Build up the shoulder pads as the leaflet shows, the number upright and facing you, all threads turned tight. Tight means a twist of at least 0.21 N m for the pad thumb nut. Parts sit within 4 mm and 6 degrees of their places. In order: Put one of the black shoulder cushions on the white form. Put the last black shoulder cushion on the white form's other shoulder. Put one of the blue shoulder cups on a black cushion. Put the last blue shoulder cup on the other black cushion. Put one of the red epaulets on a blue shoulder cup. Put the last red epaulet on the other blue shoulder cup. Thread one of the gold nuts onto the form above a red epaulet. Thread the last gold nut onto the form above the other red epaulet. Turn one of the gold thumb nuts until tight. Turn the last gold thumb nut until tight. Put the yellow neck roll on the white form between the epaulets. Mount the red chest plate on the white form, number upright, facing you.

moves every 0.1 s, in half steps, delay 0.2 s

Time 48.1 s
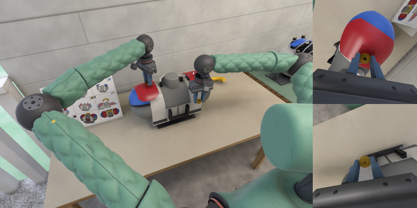C542 R552646421500600499406500467028e675609434 L485632439500600500457499590027e413583336

R498442569501458501500 L501500496499616499500e502530518
R498448572501458501500 L500500497497614500500
R498452575501456501500e483488503 L500498497497614500500e502530518
R498460575501458499500e489462498 L500498497499612499500
R498464578503460500500e484464499 L500498497499614499500e503526517
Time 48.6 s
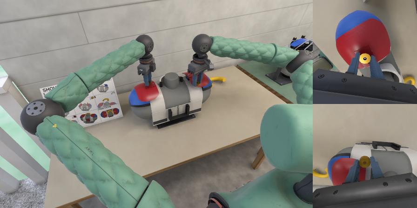C542 R551633438500600499423499436028e674607434 L485632439500600500547500588027e412588337

R500470579501466501500e480486503 L500498497499616499500
R501480575500478500500e476504508 L501498499500612500500
R502490562500488500500e479508508 L501498499500606500500
R501498540 L501498499499596499500
R502502518 L501498499500568500513
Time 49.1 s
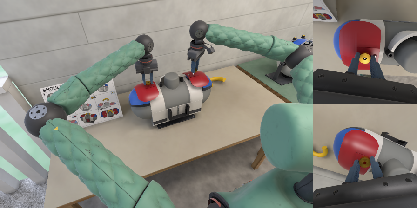C542 R551626460500600499445499416028e670600434 L485632439500600500600500496027e411594338

R500500506 L501498499500532500500
hold
hold
hold
hold
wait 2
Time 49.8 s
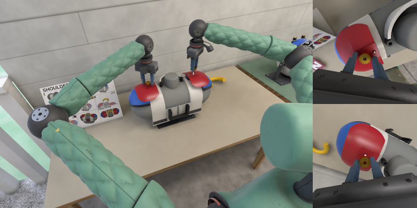C542 R551626463500600499445499416028e670601434 L485632439500600500594500466040e411596339

R501496496
L501496496
hold
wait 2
R500506497503500500500 L501498499500464500500e506500508
R498514496 L501498499500428500500
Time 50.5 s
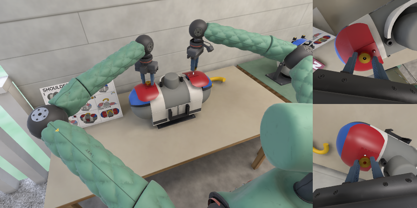C542 R551626463500600499445499416028e670601434 L485632439500600500594500466040e411596339

R498518496 L501496499500404500500e507486504
R500518497 L501498499500392500500
R501516499 L501496499501386501500e509484505
R501512499 L501498499501384501500
R500506497500498500500 L500496497501382501500e509484505
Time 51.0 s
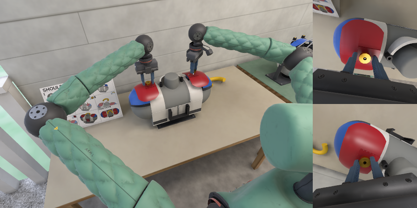C542 R550631463500600501445500416028e671603434 L485632439500600500588500548040e412592338

L500498497500384500500e509480503
L501496499500384500500
L501498499499384501500e512484508
L501496499499386501500
L501498499501384501500e511482505
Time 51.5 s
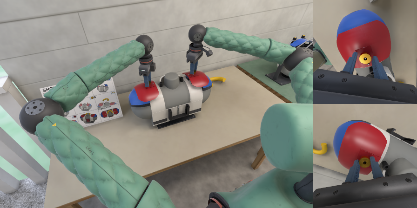C542 R550632463500600501446500416028e670604434 L485632439500600500512500599040e412587336

L500498497501384501500
L500496497500384500500e511478502
L499496499500382500500
L500496497501384501500e514476505
L501498499501386501500
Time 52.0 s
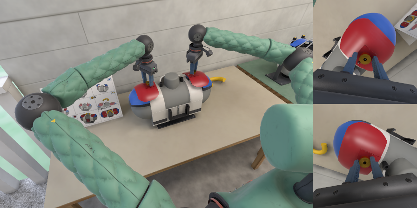C542 R550632463500600500446500416028e670604434 L485632439500600500419500559040e414580335

L501496499501384501500e516476507
L500496497500384500500
L501496499500386500500e517474505
L500498497500384500500
L501496499501384501500e520470505
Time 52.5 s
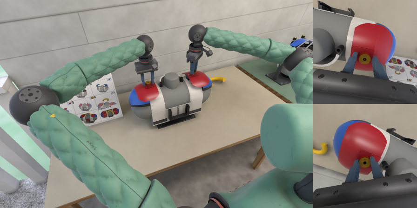C542 R550632463500600501446500416028e670604434 L485632439500600500409500459040e416573333

L500496497501386501500
L501496499500386500500e521472506
L500498497500384500500
L500498497501396501500e523472508
L500498497501408501460
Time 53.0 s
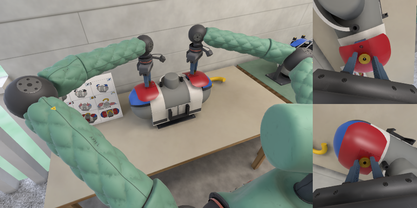C542 R550632463500600501446500416028e670604434 L485632439500600499490499400040e420563331

L501496499500442500500
hold
hold
hold
hold
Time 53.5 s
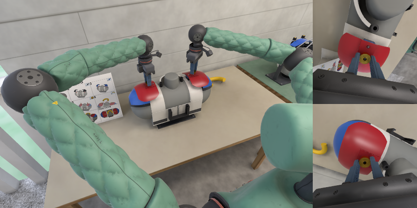C542 R550632463500600501446500416028e670604434 L485632439500600499543499410027e423558330

R501502496500534500500 L500498497500536500500e499516516
R501502496500568500500 L500498497500572500500
R501502496500592500500e494494500 L501498496500596500500e487542520
R501502496500604500500 L501498496500608500500
R501502496499608501500e494492500 L501498496499614499500e487544520
R501502496499610501500 L501498496499616499500
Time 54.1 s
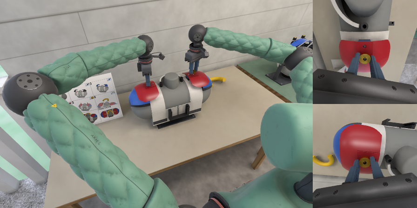C542 R550632463500600501412500453028e671601434 L485632439499600500491500400027e420564331

R501502496500608500500e492492500 L501498496499616499500e491542522
R500502497500608500500 L501498496499616499500
R500502497499612501500e492490500 L501498496499616499500e492542523
R500502497499610501500 L501498496499614499500
R500502497499612501500e493490499 L501498496499618499500e495538523
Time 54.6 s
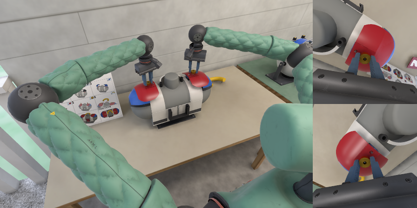C542 R550632463500600501412499547028e672597432 L485632439499600500409500459027e416573333

R500502497500610500500 L501496496497616500500
R500502497500612500500e492488500 L501496496497618500500e498536520
R500502497500610500500 L501496496499616499500e498534520
R500502497499610501500 L501496496499616499500
R500502497499610501500e492490500 L501496496497616500500e501532520
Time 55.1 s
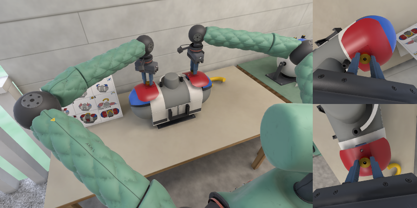C542 R551632463500600501482499598028e672593431 L485632439499600500414499550027e414579334

R500502497500612500500 L501496496499618499500
R500502497500612500500e490486499 L501496496497618497500e501532520
R500502497500610500500 L501496496497614500500
R500500497501612501500e490486499 L501496496497616500500e502528518
R500500497501610501500 L501496496499616499500
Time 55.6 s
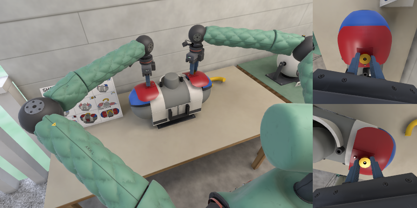C542 R550632462500600500579500561028e672587429 L485632439500600500512500599027e412587336

R500500497499608501500e489484498 L501496496499616499500e503528517
R500500497499608501500 L501496496497616500500
R500500497500610500500e489482498 L501496496499616499500e505526518
R501500499500608500500 L501496496499614499500
R500500497501610501500e487482496 L501496496497606500500e505522518
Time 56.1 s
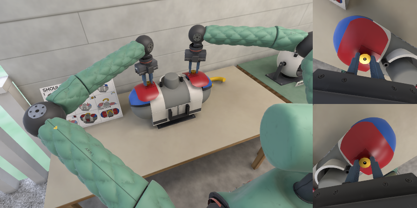C542 R550632462500600500594500466028e672580427 L485632439500600500592500539027e411593338

R501500499500614500500 L501496496497592500500
R501500499500602500500e484480496 L503496497499556499500
R501500499500586500512 L501496496499522499513
R500500497500554500500
hold
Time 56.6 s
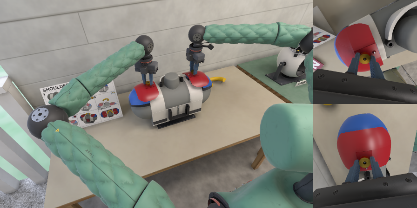C542 R550632462500600500534500406028e672575425 L485632439500600500594500467027e411597339

R501498499 L501496499500500500500
hold
hold
hold
R501496499501466501500 L501498499500464500500e506498508
R501496499501428501500 L501498499500426500500
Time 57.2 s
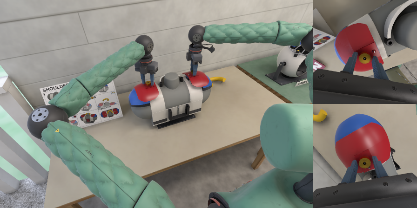C542 R550633462500600500511500401040e672574425 L485632439500600500594500465040e411597339

R501498499501400499500e491530516 L501496499500400500500e509488505
R500498497501392499500 L501498499500392500500
R500496497500386500500e489534517 L500496497500386503500e509484505
R503498497499384499500 L500496497500386503500
R503498497501384499500e489532515 L501496499501384501500e509482505
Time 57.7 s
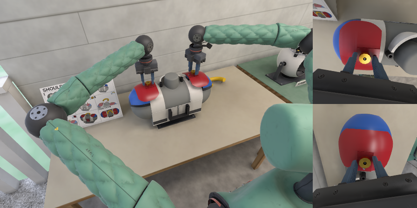C542 R550632462500600501575501434040e672580427 L485632439500600500592500538040e411592338

R500500497501384499500 L501498499500384500500
R500496497500386500500e488530513 L500496497500386500500e509482505
R501498499500384500500 L500498497500382500500
R501496499500384500500e489528512 L500496497501384501500e510480504
R501498499501384499500 L503498497501386501500
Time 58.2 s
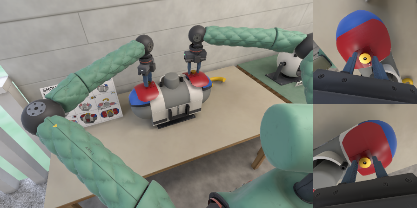C542 R550633462500600501597500522040e673585429 L485632439500600499524501597040e412588337

R500496497501384499500e486528512 L501496499501384501500e513478507
R500498497500384500500 L500498497500384500500
R501498499500386500500e486526512 L501496499500386500500e513478507
R501498499501384499500 L501498499500384500500
R501496499501386499500e488524510 L501496499500386500500e516476507
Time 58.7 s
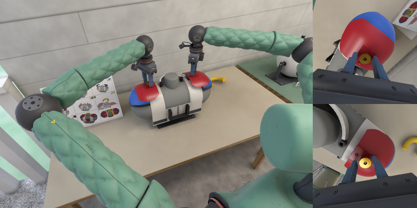C542 R550632462500600500529500596040e672591431 L485632439500600500427500569040e414581335

R500498497500384500500 L500496497500384500500
R501496499500386500500e488524510 L500496497500386503500e516476507
R501498499501384499500 L501498499500384503500
R501496499501386499500e486522509 L501496499501386501500e519474506
R500498497500384500500 L500496497501384499500
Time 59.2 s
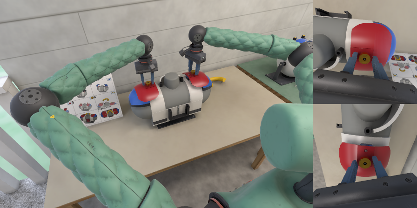C542 R550632463500600500424500565040e672597433 L485632439499600499408499461040e417571333

R500496497500386500500e488522507 L500496497500386500500e520472505
R500498497500384500500 L500498497501384501500
R500496497501384499500e488520507 L501496499501384501500e524468506
R500498497501396499500 L500498497500396500500
R500496497500410500460e489516506 L500494497500410500460
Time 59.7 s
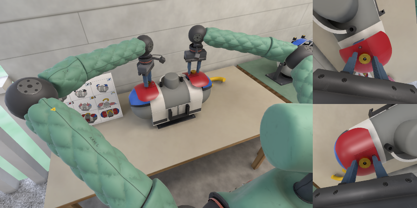C542 R550632462500600500406500466040e671602434 L485632439500600500489500401040e421562331

R501498499500444500500 L500496497501444501500
hold
L503498497500496500500
R500498497500500500500
hold
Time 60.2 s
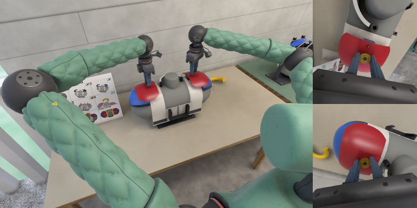C542 R550632463500600501437500422027e671603434 L485632439500600500542500409027e423558330

hold
R500498497500536500500 L503498497500538500500e499518518
R500498497500572500500 L503498497500574500500
R500498497500598500500e494494500 L503498497499598499500e488542522
R500498497500608503500 L503498497499610499500
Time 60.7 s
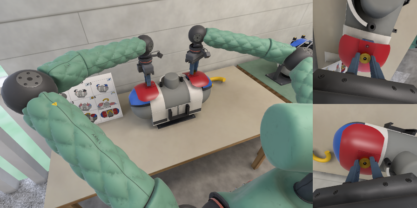C542 R550632462500600501420501440027e671603434 L485632439499600500519500402027e422560330

R500498497500614503500e494490500 L503498497499616499500e485546522
R500498497499614501500 L503498497499618499500
R500496497499616501500e493488499 L501498496499620499500e489544523
R500496497499618501500 L503498494499620499500
R500496497501614501500e493490499 L503498494499616499500e494540521
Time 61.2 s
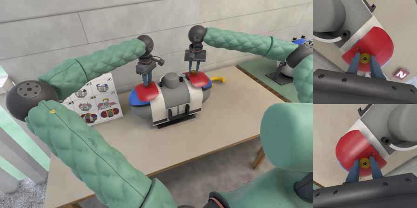C542 R550632462500600500407500538027e672598433 L485632439499600500425500434027e417570332

R500496497501618501500 L503498494496620499500
R500496497500618503500e493486499 L503498494497620500500e496536521
R500496497501616501500 L501498496499618499500
R500496497501616501500e493486499 L501498496499620499500e496538521
R500496497501616501500 L500498494499618499500
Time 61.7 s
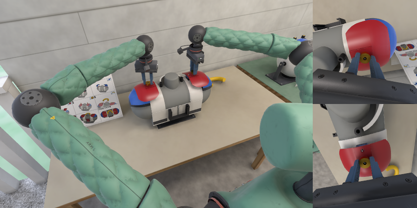C542 R550633462500600500486500599027e672593431 L485632439500600500405499531027e414578334

R500496497501616501500e491484497 L500498494499618499500e498534520
R500496497501614501500 L500498494497616500500
R500496497501614501500e491484497 L500498494497616500500e501534520
R500496497500616500500 L500498494497618500500
R500496497500618500500e490482496 L498496496497620500500e501532520
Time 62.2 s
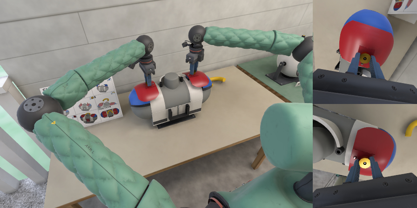C542 R550633463500600501579500562027e672588430 L485632439499600501480499598027e413585336

R500496497501618501500 L500496497497618500500
R500496497501616501500e490480496 L500496497499616499500e502528518
R500496497500616503500 L500496497499618499500
R500496497500616503500e487480496 L500496497499618499500e503526517
R500496497501614501500 L500496497499614499500
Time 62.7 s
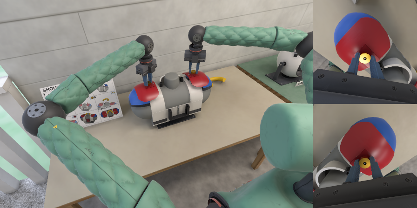C542 R550633463500600500596500471027e672583428 L485632439500600500569500572027e412590337

R500496497501614501500e487478496 L500496497499614499500e505524518
R500496497501608501500 L501496499500606500500
R500496497501592501513 L501496499500592500513
R500496497501558501500e487492499 L501496499500558500500e505516515
L501496499500522500500
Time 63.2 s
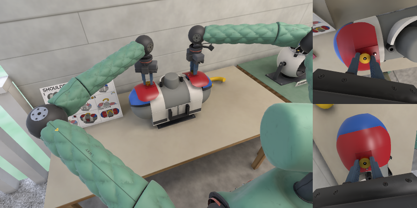C542 R550633463500600500520500402027e672575425 L485632439500600500596500474027e411597339

hold
hold
hold
hold
R501496499500466500500 L503498497500466500500
R501496499500428500500 L503498497500428500500e506494505
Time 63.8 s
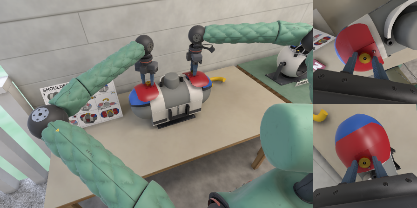C542 R550633462500600501511501401040e672573424 L485632439500600499593500464040e411596339

R501498499500400500500e492534517 L501496499501400501500
R501498499500392500500 L500496497501392501500
R501496496500386500500e491534516 L501496496500386500500e506490505
R500498497501386499500 L501498499500386500500
R500496497501384499500e489532515 L501496499501384501500e510484507
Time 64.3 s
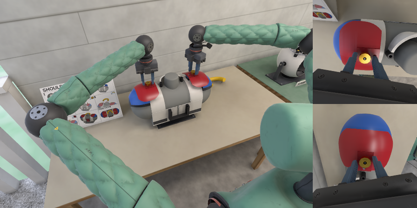C542 R550633463500600500575501434040e673580427 L485632439500600500593500537040e411592338

R501498499500386500500 L500498497501386501500
R501496499500382500500e489530515 L500496497500382500500e510480504
R501498499501384499500 L501496499500384500500
R500496497501384499500e488528513 L501496499499384501500e513480507
R500500497499384499500 L500498497501384501500
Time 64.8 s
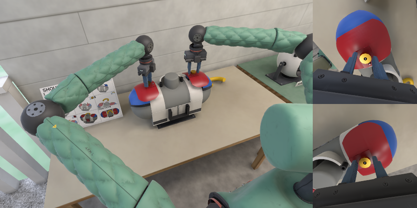C542 R550632463499600501594500533040e673586429 L485632439500600500514500599040e412586336

R501498499500386500500e489528512 L500496497501384501500e511482505
R501498499500386500500 L500496497500386500500
R503496497501384499500e488524510 L501496499500384500500e513478507
R500496497501384499500 L501498499500384500500
R500496497500384500500e488524510 L501496499501384501500e514476505
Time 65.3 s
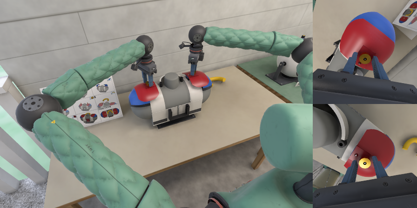C542 R550632463500600500519500598040e672593431 L485632439500600500421500561040e414580335

R500498497500384500500 L500496497501386501500
R501498499500382500500e489524509 L500496497500382500500e517474505
R501498499501382499500 L501496499500382500500
R501496499501384499500e489522509 L501496499500384500500e519472506
R500498497500386500500 L501496499501386501500
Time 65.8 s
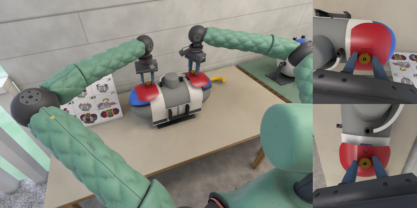C542 R550633463500600500423500564040e672598433 L485632439500600500408500461040e417572333

R500496497500386500500e489524509 L500498497501384501500e519474506
R501498499500384500500 L500498497500384500500
R500496497500386500500e489520506 L500496497500386500500e523472508
R500498497500394500500 L500496497501394501500
R500496497501410501460 L503496497501410501460e523474508
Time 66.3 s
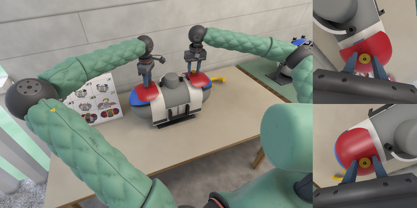C542 R550632463500600500403500476040e671601434 L485632439500600500477500403040e419565331

R501498499500442500500 L500496497500444500500
R501498499 L501496499500478500500
hold
R500498497500500500500
hold
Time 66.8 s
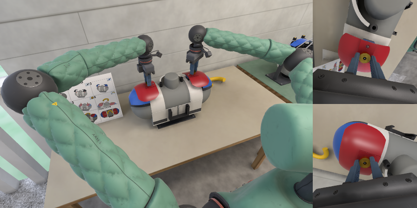C542 R550632462500600500437500422027e671604434 L485632439500600500541500409027e423558330

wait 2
R500498497500536500500e493498502 L501498496500536500500
R500498497500574500500 L501498496500574500500
R500498497500598500500e493492502 L501498496499600499500e487544523
R500498497500610500500 L501498496499612499500
R500498497500614500500e493490499 L501498496499616499500e487546523
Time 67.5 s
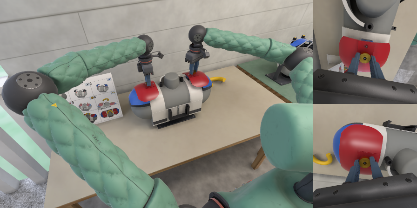C542 R550632462500600500415500448027e671602434 L485632439499600500509500400027e421563331

R500498497500614500500 L501498496499616499500
R500498497500616500500e493488499 L501498496499618499500e491542522
R500498497500616500500 L501498496499618499500
R501496499501616501500e493488499 L501498496499616499500e494540521
R500496497501614501500 L501498496499614499500
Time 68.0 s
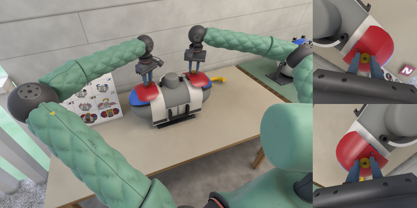C542 R550632462500600500412500547027e672598433 L485632439499600500418500443027e416572333

R501496499501616501500e493488499 L501498496497616500500e495540523
R500496497500614503500 L501498496497616500500e498532520
R500496497501616501500 L501498496499618499500
R500496497501616501500e490486499 L501498496499618499500e498538520
R500496497500618500500 L500498494499618499500
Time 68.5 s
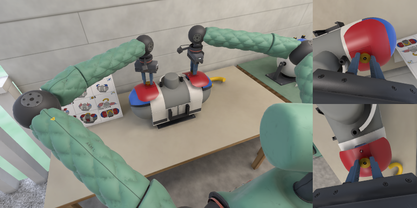C542 R550633462500600500486500599027e672594431 L485632439500600500405499532027e414578334

R500496497500618500500e491482497 L501498496499618499500e498534520
R500496497501616501500 L501498496499618499500
R500496497501616501500e491482497 L501498496499618499500e501532520
R500496497500616500500 L501498496499618499500
R500496497499616501500e489482498 L501498496497616500500e502530518
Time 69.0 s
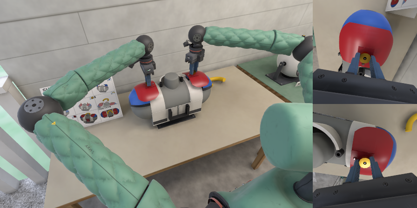C542 R550633463500600501585500553027e672587429 L485632439500600501491499600027e412586336

R500496497500616503500 L500498497497616500500
R500496497501616501500e489482498 L500498497497616500500e505526518
R500496497500616500500 L500498497499618499500
R500496497499614501500e487480496 L500498497499614499500e503528517
R500496497500616503500 L500498497499616499500
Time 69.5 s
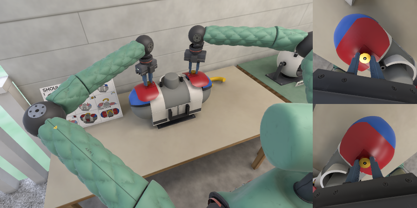C542 R550633463500600501592500461027e672581428 L485632439500600500576500565027e411591337

R500496497501608501500 L503498497499608499500e505526518
R500496497500592500513 L503498497499592499513
R500496497501558501500 L503498497500558500500
R500496497501522501500 L503498497500522500500
Re487502505
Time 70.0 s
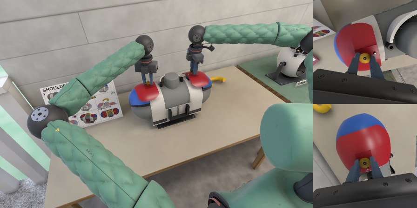C542 R550633463500600500520500402027e672575425 L485632439500600500596500474027e411597339

hold
hold
R501496499500464500500 L500496497500466500500e504494504
R501496499500426500500 L500496497500432500500
R501498499500402500500e489532517 L501496499500408500500e507490504
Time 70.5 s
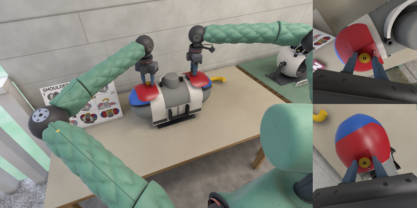C542 R550633462500600501510501401040e672574425 L485632439500600500593500464040e411597339

R501498499501392499500 L501498499500398500500
R500498497501386499500e489534517 L501496499501392501500e509486505
R500498497500384500500 L501496499501390501500
R500496497500384500500e489532515 L501496499501390501500e509484505
R501498499501382499500 L500498497500390500500
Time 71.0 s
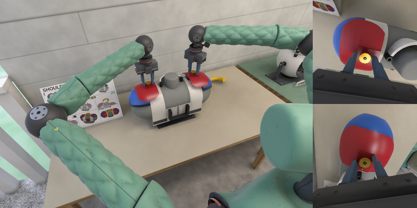C542 R550632462500600501587500451040e672582428 L485632439500600500586500551040e411592338

R500496497501384499500e488530513 L500496497500392500500e509484505
R501498499500386500500 L500496497500392500500
R501496499500384500500e489528512 L501496499499390501500e510482507
R501498499501384499500 L501496499500390503500
R500496497501386499500e486526512 L501496499501392501500e510484507
